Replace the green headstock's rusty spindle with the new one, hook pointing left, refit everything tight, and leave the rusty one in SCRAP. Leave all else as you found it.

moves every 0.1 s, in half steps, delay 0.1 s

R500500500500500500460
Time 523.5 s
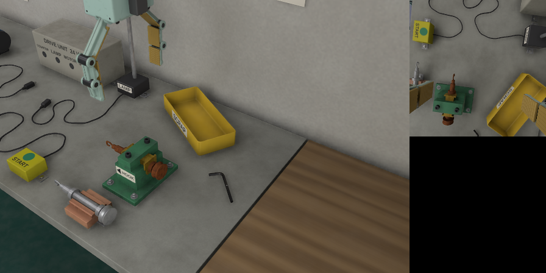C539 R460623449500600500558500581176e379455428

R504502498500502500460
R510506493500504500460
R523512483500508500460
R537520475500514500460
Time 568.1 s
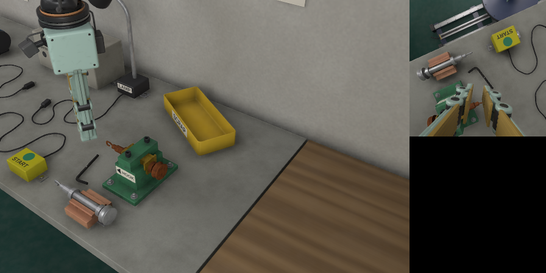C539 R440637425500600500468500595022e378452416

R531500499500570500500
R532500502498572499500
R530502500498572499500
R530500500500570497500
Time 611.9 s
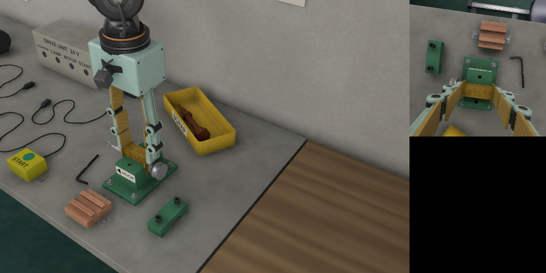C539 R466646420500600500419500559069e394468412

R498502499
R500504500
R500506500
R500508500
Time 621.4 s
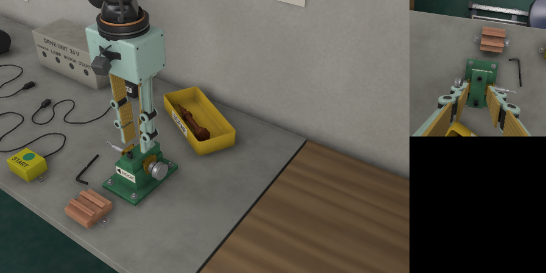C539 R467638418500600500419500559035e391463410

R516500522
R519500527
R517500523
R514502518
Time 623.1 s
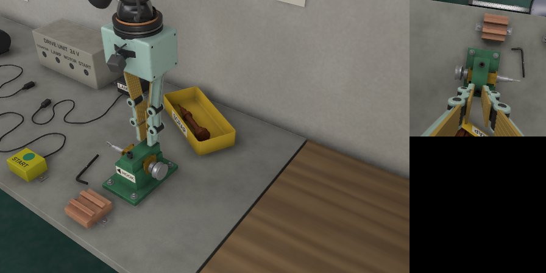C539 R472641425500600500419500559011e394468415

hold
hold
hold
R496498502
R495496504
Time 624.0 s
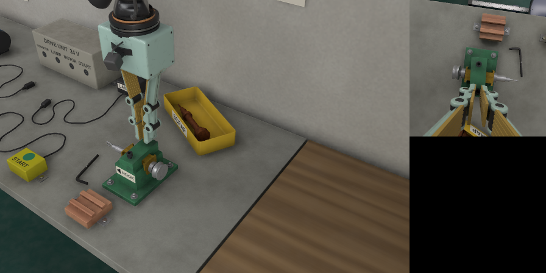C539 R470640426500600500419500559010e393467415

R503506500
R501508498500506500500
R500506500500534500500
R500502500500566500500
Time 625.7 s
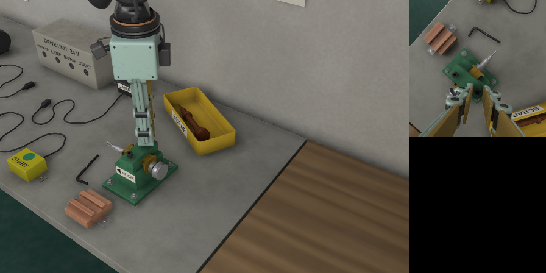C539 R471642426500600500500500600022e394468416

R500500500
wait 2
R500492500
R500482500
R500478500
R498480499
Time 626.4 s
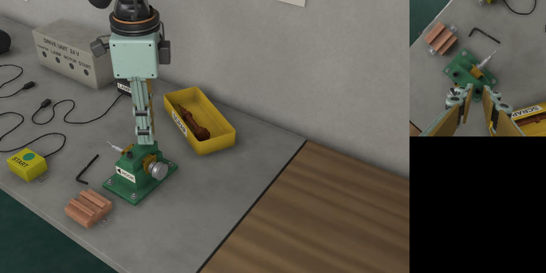C539 R471640426500600500499500600022e393467415

R496488495500490500500
R494494488500478500500
R490500480500458500500
R484500472499442502500
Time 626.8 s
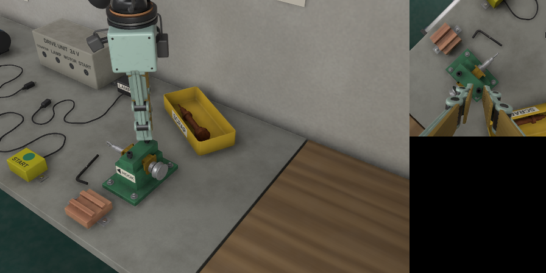C539 R470637425501600500492500600022e391465415

R480500467499434502500
R480500464500430500500
R480500464500432500500
R480500470500436500500
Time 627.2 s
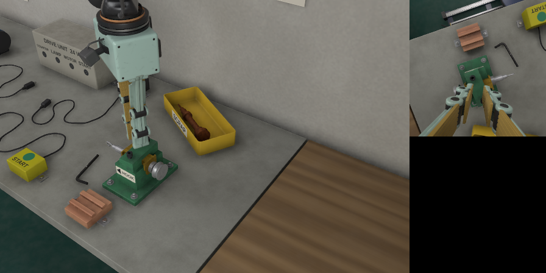C539 R466637418500600500448500585022e390463411

R486500479499450502500
R492500484499468502500
R496504492499484502500
R500510497
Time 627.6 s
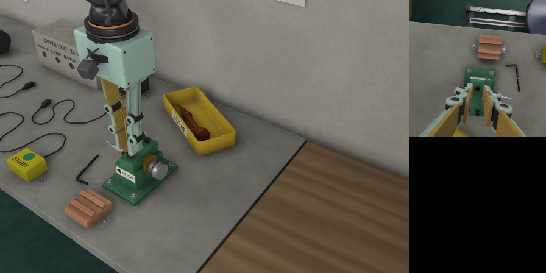C539 R463637413501600500420500560022e388461407

R500516500
R502514501
R500512500
R500506500500500500486
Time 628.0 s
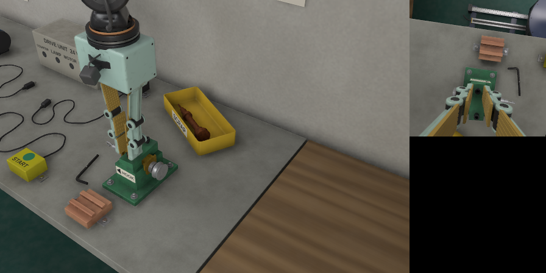C539 R463640412500600500419500558022e390463407

hold
hold
hold
hold
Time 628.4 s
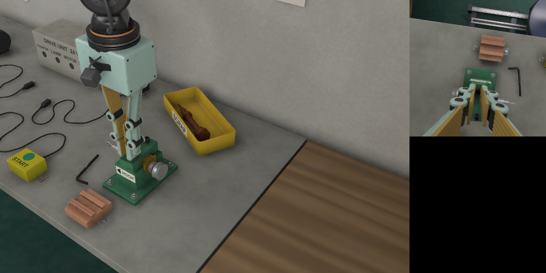C539 R463641412500600500419500558011e391463407

hold
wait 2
R498498503
R496498505
R494498505
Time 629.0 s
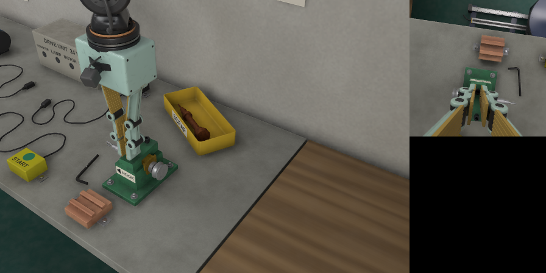C539 R463641413500600500419500558010e390463407

R494498505
hold
R499502502
R501506498
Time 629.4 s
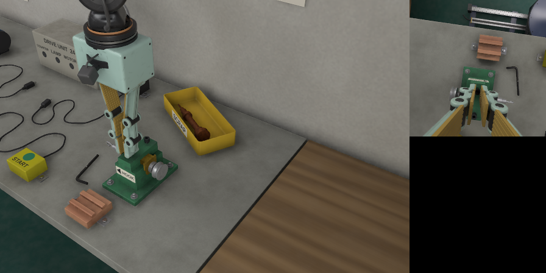C539 R462640414500600500419500558010e390462408

R501508498500506500500
R500506500500536500500
R500502500500566500500
R500502500500582500500
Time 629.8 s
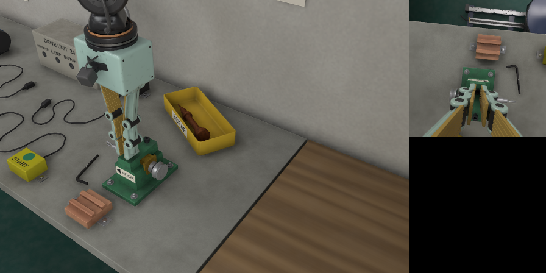C539 R462641414500600500425500566010e390463408

R500502500500586500500
R500502500500586500500
R500502500500580500500
R500502500500550500500
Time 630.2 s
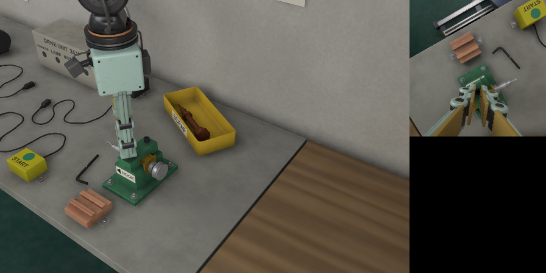C539 R462641414500600500478500597010e390463408

hold
hold
hold
R500502500500500500511
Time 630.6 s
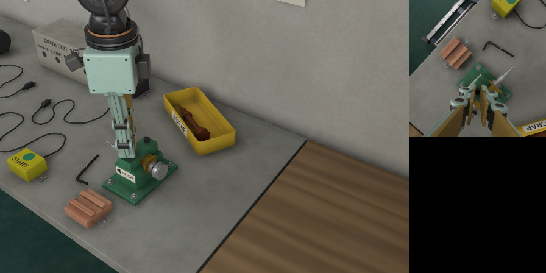C539 R462641414500600500500500600010e390463408

hold
hold
hold
hold
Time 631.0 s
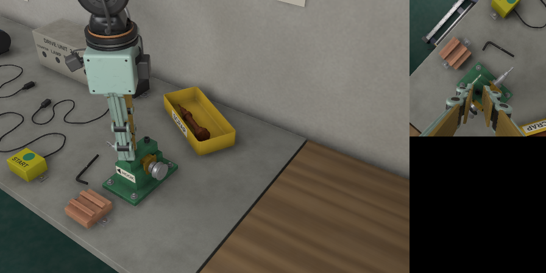C539 R462642414500600500500500600021e390463408

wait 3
R500494500
R500488500
R500482500
R500480500500498500500
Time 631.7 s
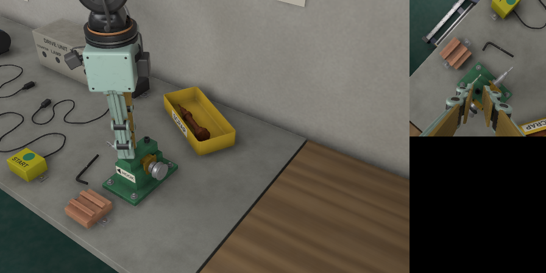C539 R462640414500600500500500600021e390462408

R495486504500492500500
R488494506500486500500
R476502512500472500500
R464500518500458500500
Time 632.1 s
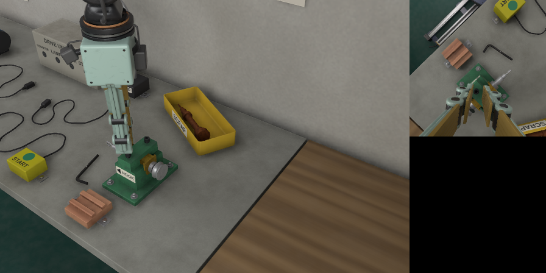C539 R460638414500600500492500600021e388460408

R453500525500444500500
R444500530500434500500
R439500534499428502500
R437500533500428503500
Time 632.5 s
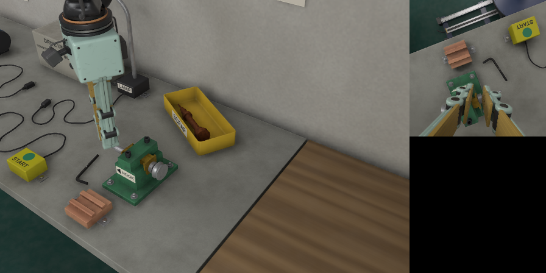C539 R450638420501600500451501587021e383456412

R441504531500430503500
R446510527500436503500
R456526524500448503500
R467542517500460503500
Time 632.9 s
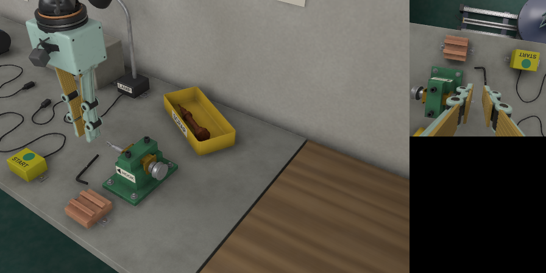C539 R437639426501600499415501553021e379452416

R479560511500476503500
R489570504502488501500
R496568502
R498558499
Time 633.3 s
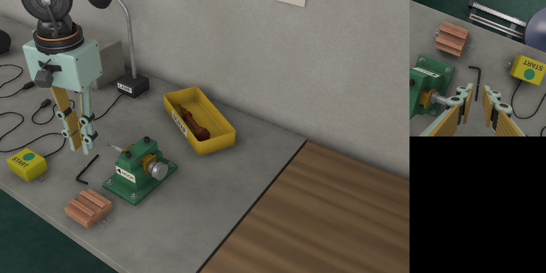C539 R433652428500600500408500538021e385459420

R500540500
R500524500
R500510500
hold
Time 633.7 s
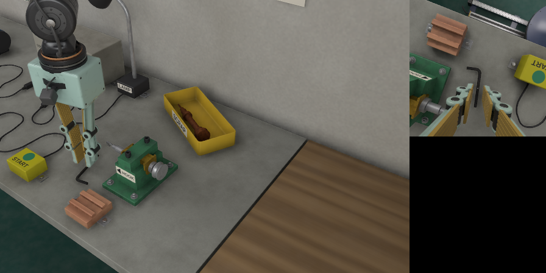C539 R433660428500600500408500539021e391465421

hold
hold
R500508500
R500516500
R500524500
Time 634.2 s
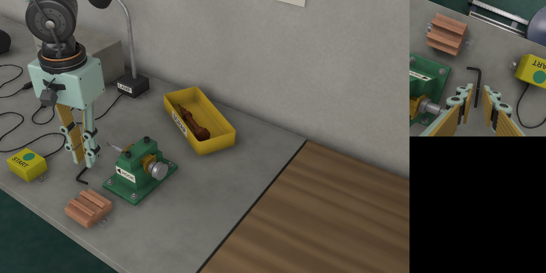C539 R433661428500600500408500539021e391466421

R500524500
R500518500
R500508500
R500506500
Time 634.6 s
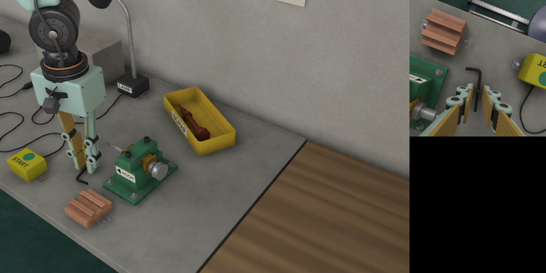C539 R433665428500600500408500539021e394469421

R500506500500498500497
hold
R500506500500500500500
hold
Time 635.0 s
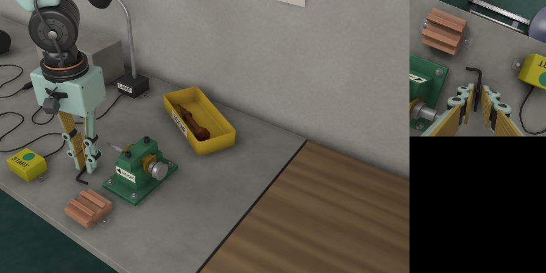C539 R434665428500600500408500538018e394469421

hold
R500506500500500500491
R500506500500500500491
R500504500500500500495
hold
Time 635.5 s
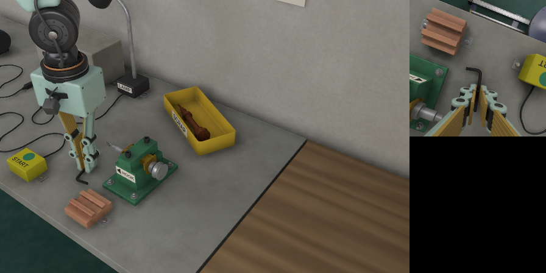C539 R434665428500600500408500538008e394469421

hold
hold
hold
hold
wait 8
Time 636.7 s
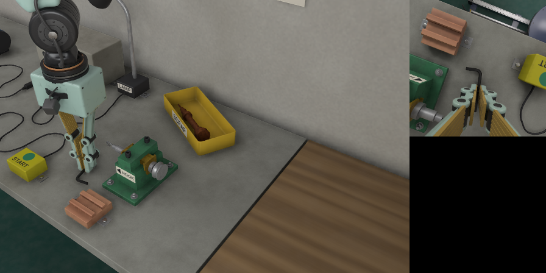C539 R434665428500600500408500538005e394470421

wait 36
R500492500
R500478500
R500454500
R500436500
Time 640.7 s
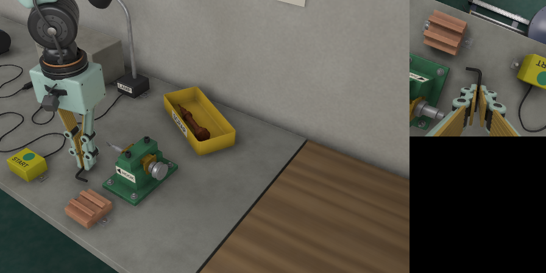C539 R434662428500600500408500538005e393468421

R511422496500502500500
R526418492500506500500
R549420485500510503500
R569428480500514503500
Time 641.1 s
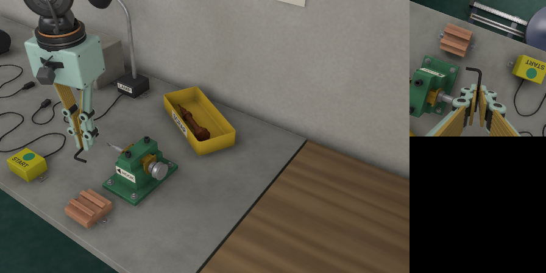C539 R437646427501600500409501541005e384457419

R582448475499518502500
R589466473500518500500
R588486474500518500500
R579498475498516499500
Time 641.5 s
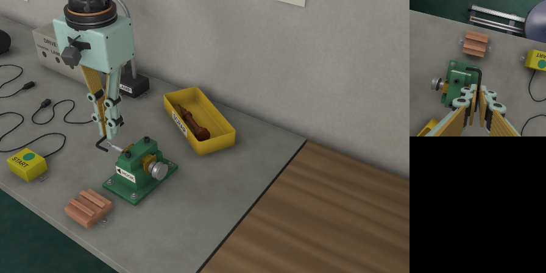C539 R454635422499600501414499552005e383456413

R561510483498512496500
R539516489498508496500
R518522493
R506522499
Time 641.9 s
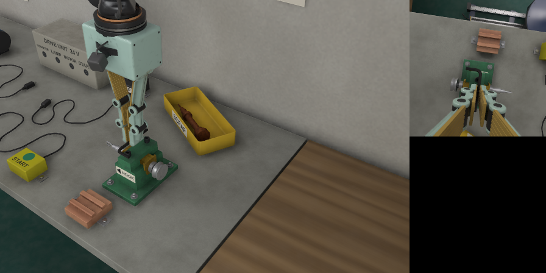C539 R465637419499600500419499559005e390462411

R500516500
R500510500
R500504500
hold
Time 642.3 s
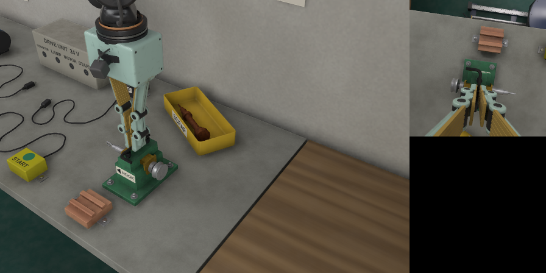C539 R465640419500600500419500558005e391464411

hold
R500500500500500500505
hold
hold
hold
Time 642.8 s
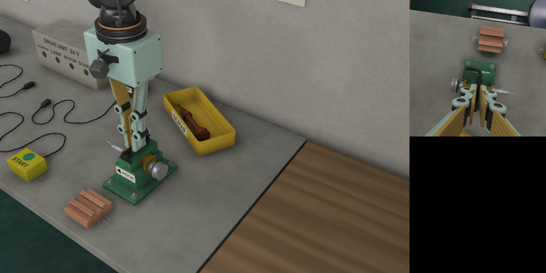C539 R465640419500600500419500558011e391464411

R500502500
R500504500
R500504500
R500504500
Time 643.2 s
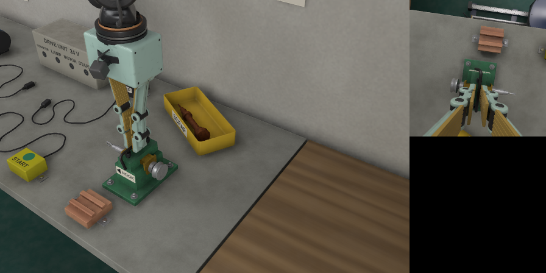C539 R465641419500600500419500558011e391465411

R500504500500500500489
hold
hold
hold
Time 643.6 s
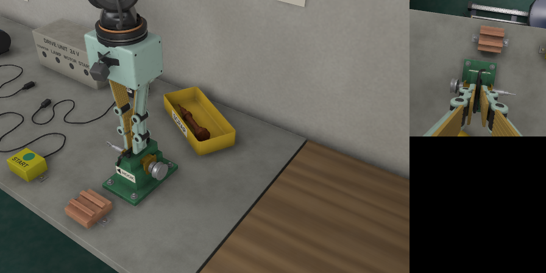C539 R465642419500600500419500558011e392465411

hold
hold
hold
hold
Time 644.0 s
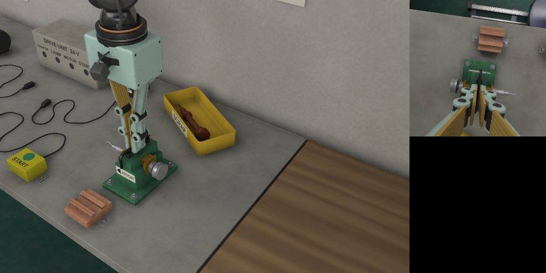C539 R465642419500600500419500558004e392465411

hold
hold
R500490500
R500480500
R500468500
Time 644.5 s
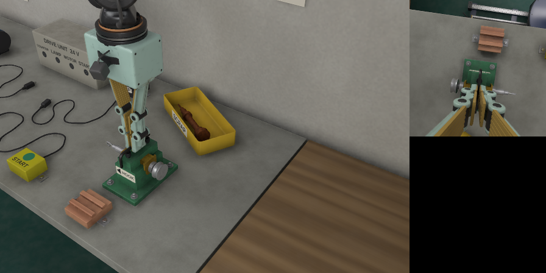C539 R465640419500600500419500558003e392465411

R500464500
R500466500
R502476501
R501488506503494500500
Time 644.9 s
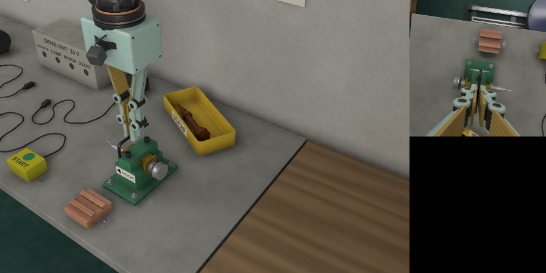C539 R465633419500600500419500558003e388461411

R501498508504488498500
R503500515508480496500
R504500521511476496500
R504500518511478496500
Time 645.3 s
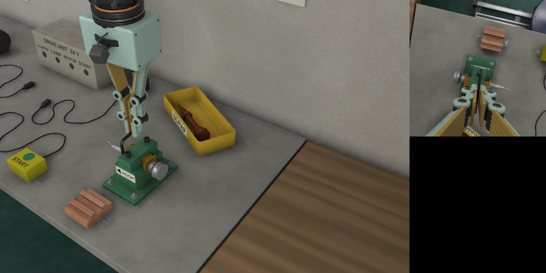C539 R466633421502600503413500549003e387459411

R502500514508484496500
hold
R499498502501498498500
hold
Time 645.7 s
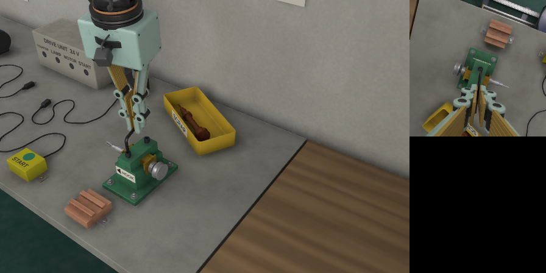C539 R466633424503600508409500541003e387459410

R500500500
hold
R500504500
R500508500
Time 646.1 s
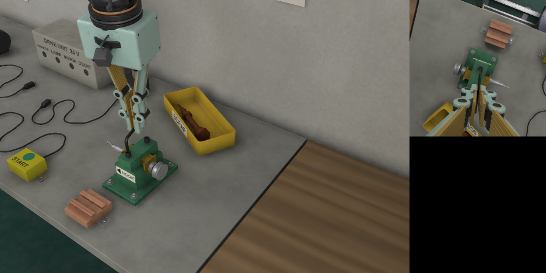C539 R466633424504600508409500541003e386459410

R500508500
R500506500
R502502497500508500500
R504502495500516500500
